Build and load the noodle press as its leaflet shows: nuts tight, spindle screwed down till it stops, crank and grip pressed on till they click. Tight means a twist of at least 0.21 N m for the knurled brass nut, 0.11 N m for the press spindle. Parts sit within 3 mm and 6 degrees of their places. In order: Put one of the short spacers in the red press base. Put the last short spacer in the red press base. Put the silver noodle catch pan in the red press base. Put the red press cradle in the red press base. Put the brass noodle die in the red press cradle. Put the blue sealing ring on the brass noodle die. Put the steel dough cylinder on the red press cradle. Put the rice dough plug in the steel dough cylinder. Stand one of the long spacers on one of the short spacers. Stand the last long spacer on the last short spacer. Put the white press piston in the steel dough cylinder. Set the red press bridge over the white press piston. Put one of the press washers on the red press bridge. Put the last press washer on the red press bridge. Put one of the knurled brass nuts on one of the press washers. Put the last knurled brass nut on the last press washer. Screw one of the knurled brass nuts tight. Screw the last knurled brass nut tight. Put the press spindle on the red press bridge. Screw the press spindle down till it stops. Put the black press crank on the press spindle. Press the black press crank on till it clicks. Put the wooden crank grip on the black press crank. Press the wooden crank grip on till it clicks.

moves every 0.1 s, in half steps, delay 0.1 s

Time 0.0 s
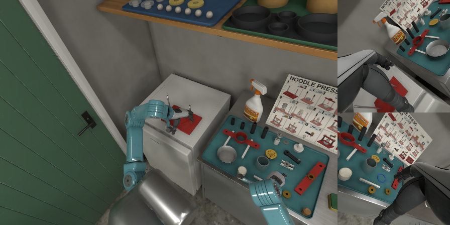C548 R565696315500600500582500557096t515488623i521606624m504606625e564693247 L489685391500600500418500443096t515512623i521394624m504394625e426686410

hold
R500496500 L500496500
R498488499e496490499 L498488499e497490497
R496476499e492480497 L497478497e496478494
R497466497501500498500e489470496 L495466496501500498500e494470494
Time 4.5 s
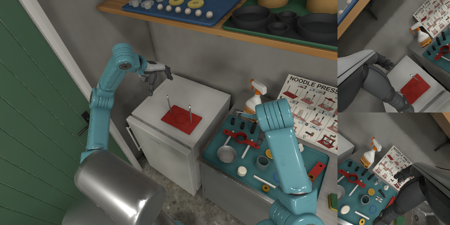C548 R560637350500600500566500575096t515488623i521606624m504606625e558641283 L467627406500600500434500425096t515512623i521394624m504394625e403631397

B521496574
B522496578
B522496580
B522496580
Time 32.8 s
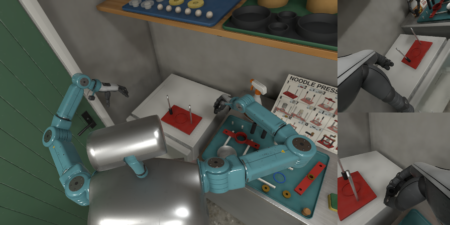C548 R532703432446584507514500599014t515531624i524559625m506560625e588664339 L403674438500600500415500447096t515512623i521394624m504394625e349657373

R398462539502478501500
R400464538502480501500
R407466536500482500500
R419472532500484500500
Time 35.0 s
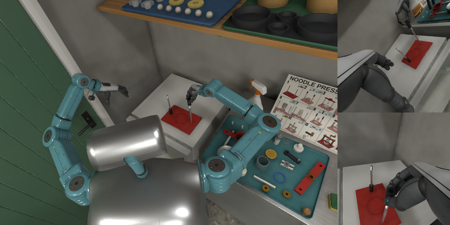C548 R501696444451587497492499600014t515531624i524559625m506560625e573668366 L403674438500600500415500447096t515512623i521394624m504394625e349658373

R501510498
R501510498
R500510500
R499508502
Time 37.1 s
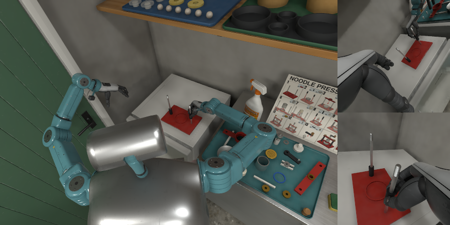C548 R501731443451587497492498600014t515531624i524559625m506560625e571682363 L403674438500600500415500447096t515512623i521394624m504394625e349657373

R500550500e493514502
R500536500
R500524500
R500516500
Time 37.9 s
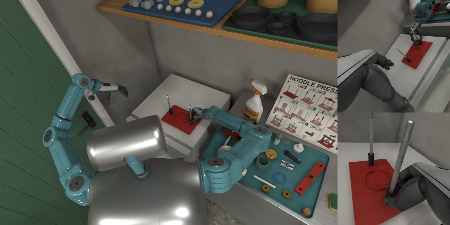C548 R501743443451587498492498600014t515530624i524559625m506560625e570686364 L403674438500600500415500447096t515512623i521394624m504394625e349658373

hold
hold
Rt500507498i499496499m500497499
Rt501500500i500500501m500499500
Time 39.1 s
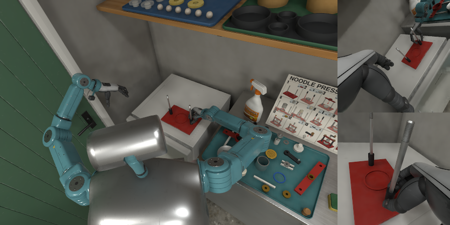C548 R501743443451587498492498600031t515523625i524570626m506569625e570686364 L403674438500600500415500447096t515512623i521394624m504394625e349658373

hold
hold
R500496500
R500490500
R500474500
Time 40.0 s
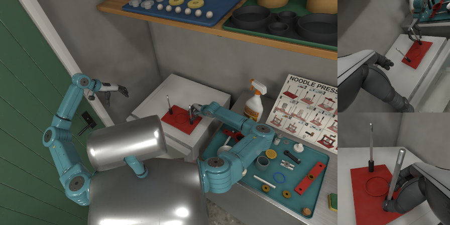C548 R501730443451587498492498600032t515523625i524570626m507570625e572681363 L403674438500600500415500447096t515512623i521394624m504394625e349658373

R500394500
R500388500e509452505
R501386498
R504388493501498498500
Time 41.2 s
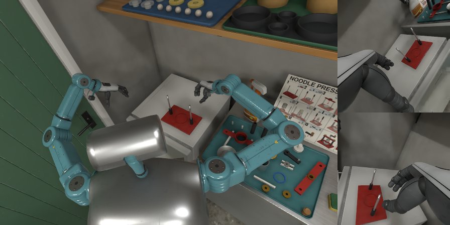C548 R517673422462592504469483594032t515523625i524570626m507570625e587659345 L403674438500600500415500447096t515512623i521394624m504394625e349657373

R562472411522474491500
R562470411522474493500
R564470412521476494500e512478373
R564472412521476494500e501486374
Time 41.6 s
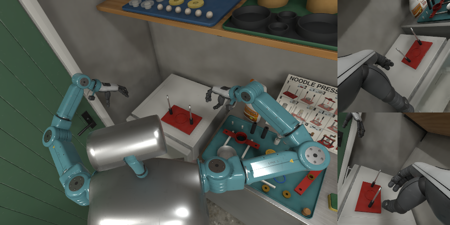C548 R530667403466593513452471583032t515523625i524570626m507570625e592655319 L403674438500600500415500447096t515512623i521394624m504394625e349657373

R564476412523476495500e491498379
R564484412522478497500e482512384
R566498411522478499500e475524394
R565520414521480501500e468534402
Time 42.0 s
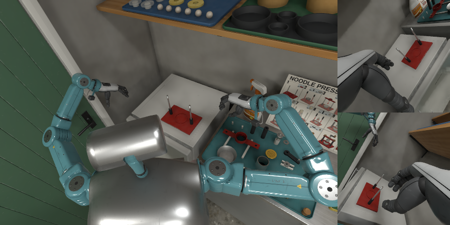C548 R543663385466591523439460568032t515523625i524570626m507570625e588656294 L403674438500600500415500447096t515512623i521394624m504394625e349657373

R560546423520482503500e464544414
R549574436516484503500
R536594455510488501500
R522608474504494499500
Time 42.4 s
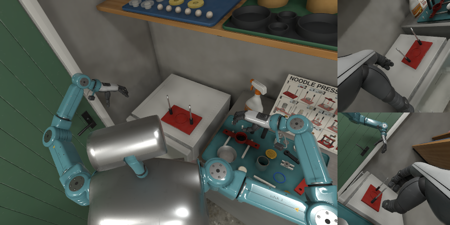C548 R553677372461587531433450555032t515523625i524570626m507570625e581666279 L403674438500600500415500447096t515512623i521394624m504394625e349658373

R511612487503496499500
R504614495
R503612499
R503608499
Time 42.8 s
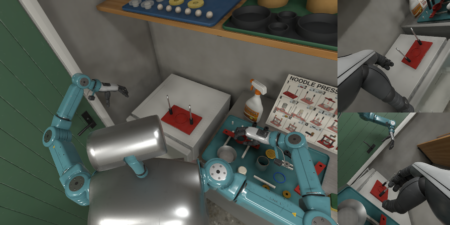C548 R554701370461586531432450553032t515523625i524570626m507570625e578671276 L403674438500600500415500447096t515512623i521394624m504394625e349658373

R503602499
R500588500
R500570500
R500552500
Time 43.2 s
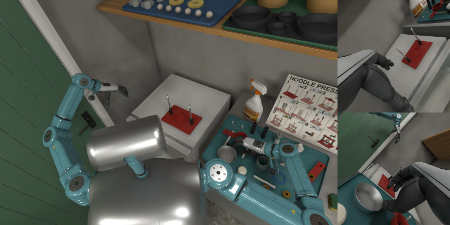C548 R555719370461586531432450553032t515523625i524570626m507570625e578676277 L403674438500600500415500447096t515512623i521394624m504394625e349658373

R500534500
R500518500
hold
hold
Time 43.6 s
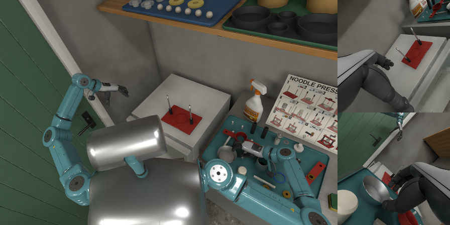C548 R555724370461587531432450553032t515523625i524570626m507570625e578677278 L403674438500600500415500447096t515512623i521394624m504394625e349658373

hold
R499502497t500503500i500497500m500498500
R496506494t501506499i500496499m500498499
R489512488t500503500m500498500
R486518485t500502500
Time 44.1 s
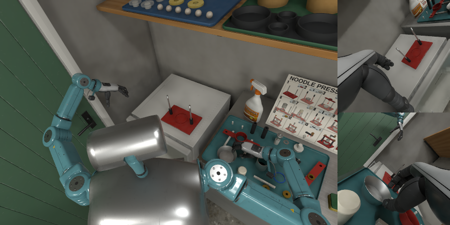C548 R554725369461587531432450553025t515527624i524567625m507568625e577677277 L403674438500600500415500447096t515512623i521394624m504394625e349658373

R487524483499502502500t500506499i499497500m500497500
R488528485t500501500i500501500m500499500
R492530491t500505499i500498500m500497499
R497530497t500498500i500500501m500499500
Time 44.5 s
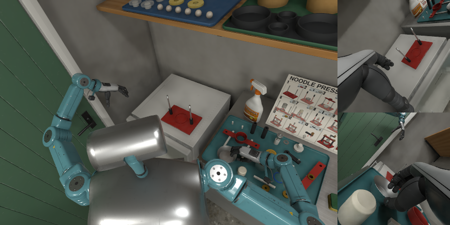C548 R551731366461586531433450554021t515530624i524566625m507566625e576679275 L403674438500600500415500447096t515512623i521394624m504394625e349658373

R500524500t500503500i500498500m500498500
R500514500t500498501i500501500m500500501
R500506500i500500499
Ri500501500
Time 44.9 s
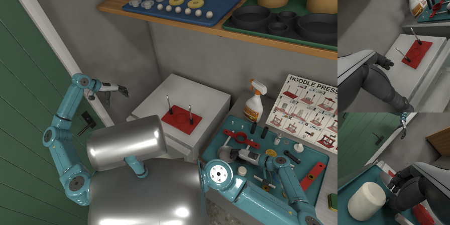C548 R551734366461586531433450554020t515530624i524565625m507565626e576680276 L403674438500600500415500447096t515512623i521394624m504394625e349658373

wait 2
Rt500506500i500496500m500494500
hold
Rt500506500i500495500m500494500
Rt500505499i500495500m500494499
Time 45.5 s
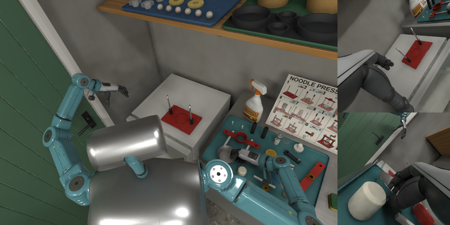C548 R551734366461587531432450554011t515534625i524562625m507560626e576680276 L403674438500600500415500447096t515512623i521394624m504394625e349658373

Rt500505500i500495500m500494500
Rt500505500i500495500m500494500
Ri500495500m499500500
Rt499500500i500495500
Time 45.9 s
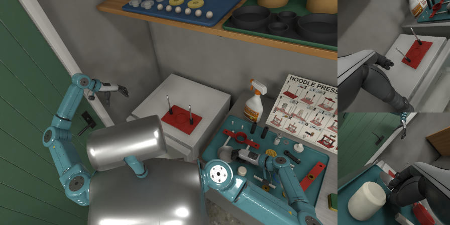C548 R551734366461586531432450554002t515538625i524556626m507555626e576680276 L403674438500600500415500447096t515512623i521394624m504394625e349658373

Rt500500499m500501499
Rt501516494i498494497m500490496
Rt503529487i497488494m499484493
Rt503529487i497488494
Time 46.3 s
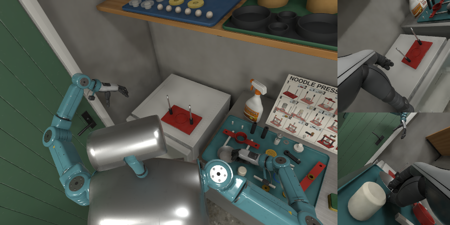C548 R551734366461587531432450554000t515540624i524554625m507554625e576680276 L403674438500600500415500447096t515512623i521394624m504394625e349658373

R500496500
R500490500t504528487m499486493
R500478500t504529486i497487494m499485492
R500464500
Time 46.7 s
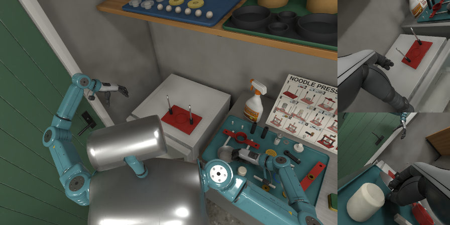C548 R551732366461587531432450554000t515541624i524554625m506554626e576679275 L403674438500600500415500447096t515512623i521394624m504394625e349658373

R500448500t504529486i497486494m499484491
R500432500t505533483i496485493m498482490
R500416500t505536480i495483492m499481488
R498402499
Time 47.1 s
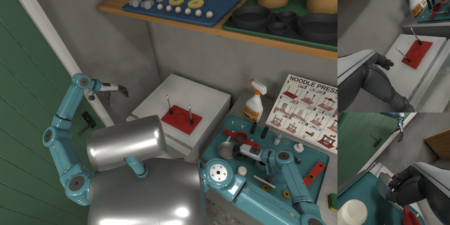C548 R551719366461587531432450554000t515542624i521555625m506554626e575674273 L403674438500600500415500447096t515512623i521394624m504394625e349658373

R498392499i498481491
R500388500t504534481m499483490
R499388502
R499388502i494483491m498482489
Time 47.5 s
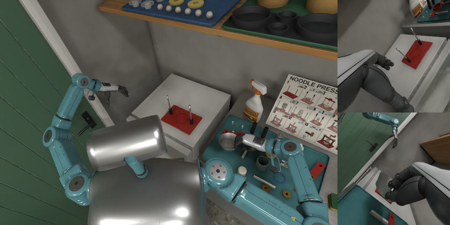C548 R551695366461587531432450554000t517541624i527553625m506554626e575668271 L403674438500600500415500447096t515512623i521394624m504394625e349658373

R497388508
R492390516500502500500t503536480i492486493m498480488
R485398533500506500500
R474408550501512503500
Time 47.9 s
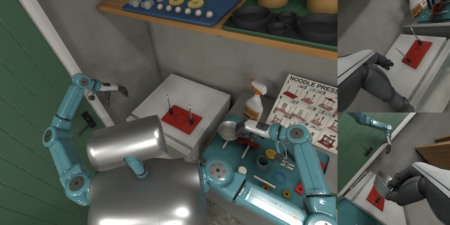C548 R549673369462587531433451556000t515541624i522554625m507554626e579662275 L403674438500600500415500447096t515512623i521394624m504394625e349658373

R465428571501516503500i497483492
R458454587502518501500
R453478596502520501500
R451498600502520501500i501481491
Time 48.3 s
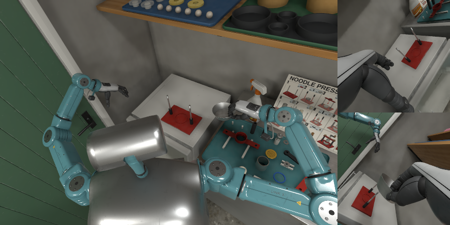C548 R541662386466587535440451564000t514542624i518554625m506553625e586654289 L403674438500600500415500447096t515512623i521394624m504394625e349658373

R451510600502522501500
R451518600502522501500
R449522599502522501500i498482491
R447524598503522499500
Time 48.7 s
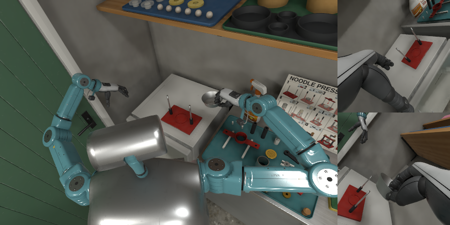C548 R531665407472587539451452572000t516541624i523554625m507553625e591650309 L403674438500600500415500447096t515512623i521394624m504394625e349658373

R444524595503524499500
R441524594504528499500i497484492e490568640
R436526590504530499500
R429526586503532499500
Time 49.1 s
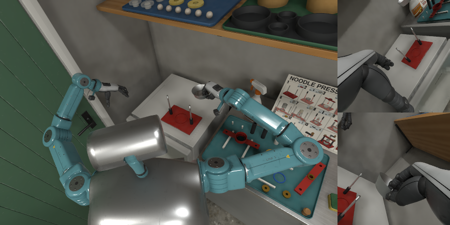C548 R519670426479587545464451579000t516541624i526553625m507554626e589662338 L403674438500600500415500447096t515512623i521394624m504394625e349657373

R424532575501536498500i495486493m497480487
R417534565503538499500
R412538548503538499500
R411542533503538499500
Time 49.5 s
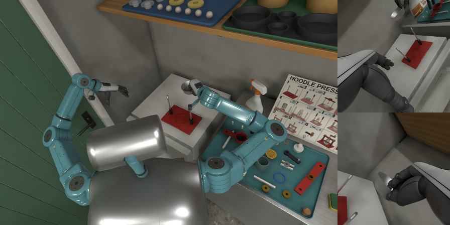C548 R502677440490587548486451586000t515541624i525553625m507554626e572674366 L403674438500600500415500447096t515512623i521394624m504394625e349657373

R417550520501536496500
R428562513501532496500
R442568510501526498500
R459570507501518498500e447534520
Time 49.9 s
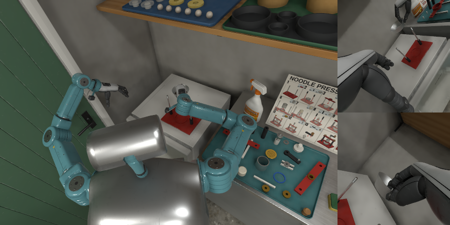C548 R487689444502587549506451587000t515541624i525554625m507554626e552683379 L402674438500600500415500447096t515512623i521394624m504394625e349657373

R473568504501512498500e466528505
R482568502501508498500e477530499
R485566501502506501500e484532492
R489568501
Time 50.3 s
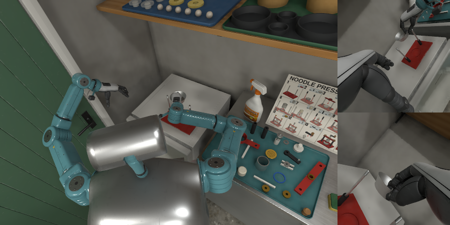C548 R483703444506587549511450586000t515541624i525554625m507554626e547689379 L403674438500600500415500447096t515512623i521394624m504394625e349657373

R493568502500502500500
R498570499
R500568500
R500568500e501524485
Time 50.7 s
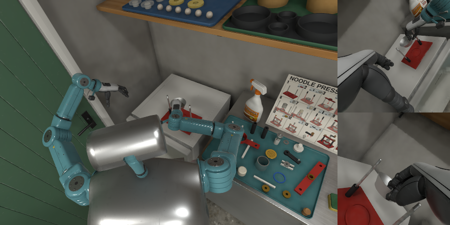C548 R482718445507587549512451586000t515541624i525554625m507554626e546696376 L403674438500600500415500447096t515512623i521394624m504394625e349657373

R500568500t505535481i495485493m497479486e500522487
R502568501e499522485
R501566498e497524484
R501560498e494522485
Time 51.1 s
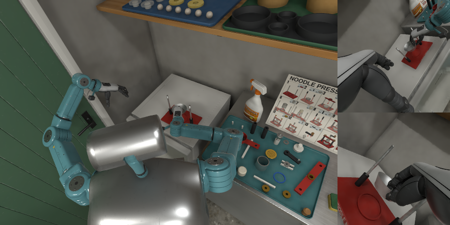C548 R482732445507587549512451586000t515541624i526553625m507554626e545701373 L403674438500600500415500447096t515512623i521394624m504394625e349657373

R500548500e495518490
R500532500e496512494
R500518500e497506497
hold
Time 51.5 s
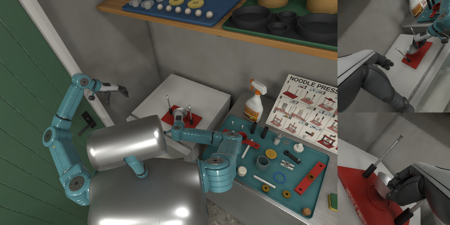C548 R482740445507587549512451586000t515541624i526553625m507554626e544704372 L403674438500600500415500447096t515512623i521394624m504394625e349658373

hold
Rt506535480
hold
R500500500
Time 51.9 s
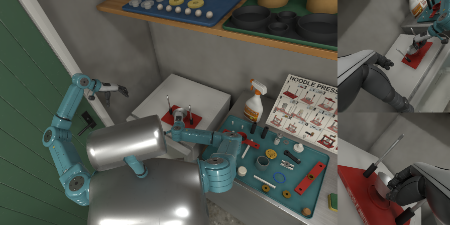C548 R482740445507587549512451586000t516541624i526553625m507554626e544704371 L403674438500600500415500447096t515512623i521394624m504394625e349657373

R501500498503500499500
R501502498504500499500
R501506498509500499500
R503510499511500499500
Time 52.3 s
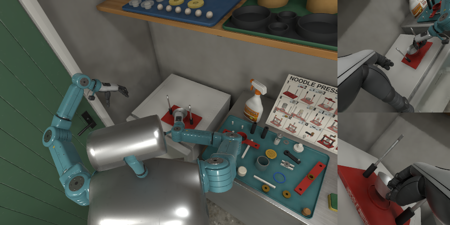C548 R483740445507585552512448584000t516541624i526553625m507554626e544704371 L403674438500600500415500447096t515512623i521394624m504394625e349657373

R503508499511500499500t506535481i494485493m497478485
R503506499508500501500
R501510498
R500516500
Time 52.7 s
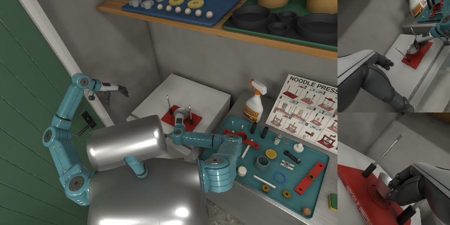C548 R483742445507582557512443581000t516541624i524554625m506553625e544706369 L403674438500600500415500447096t515512623i521394624m504394625e349657373

R500520500
R500520500
R500516500
R500512500501500498500
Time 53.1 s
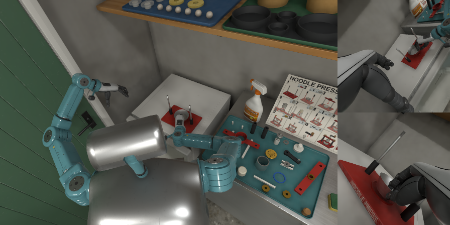C548 R483746445507582557512443581000t516541624i524554625m506553625e543708368 L403674438500600500415500447096t515512623i521394624m504394625e349657373

hold
hold
R500504500
hold
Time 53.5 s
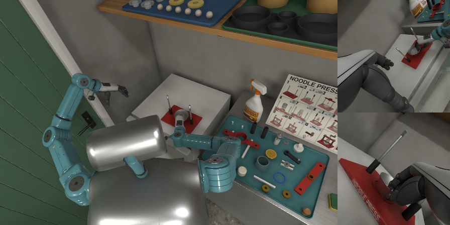C548 R483746445508582557512443581000t516541624i524554625m506553625e543708368 L403674438500600500415500447096t515512623i521394624m504394625e349657373

hold
Rt503519493i498491497m499489494
Rt500501500i500499500m500499500
Rt500499500i500501500m500501500
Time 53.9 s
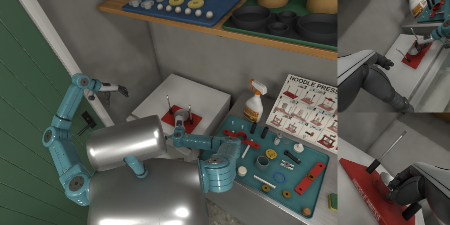C548 R483747445508582557512443581000t516540625i524554625m506554625e543708368 L402674438500600500415500447096t515512623i521394624m504394625e349657373

Rt500499500i500502500m500502500
Rt501499499i500503499m500501499
Rt501498499i500503499m500502499
Rt500491499i500509500m500508499
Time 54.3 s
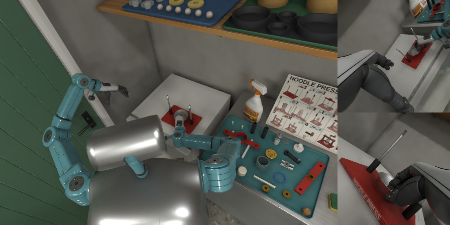C548 R483747445508582557512443581004t516538624i524557624m506557625e543708368 L403674438500600500415500447096t515512623i521394624m504394625e349657373

Rt499490500m500511500
hold
Rm500503501
R500494500
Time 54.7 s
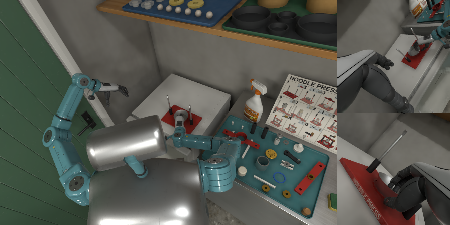C548 R483747445508582557512443581022t515529624i524565625m506567625e543708368 L403674438500600500415500447096t515512623i521394624m504394625e349657373

R500486500
R500470500
R500454500e508482513
R500436500e511474518
